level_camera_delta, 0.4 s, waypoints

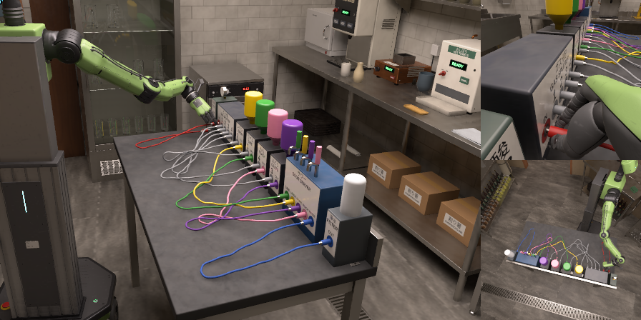R -91 769 2043, 52 84 15, 34 -4 -94, 2, tips 14 35 124, 16 59 126, 7 45 62, -10 44 56. Base. Camera 845, 2 42 91, 100 -4 0

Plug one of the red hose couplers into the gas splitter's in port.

R499501501499498499501t500498500i500502500m500500500r500500500 B500500500
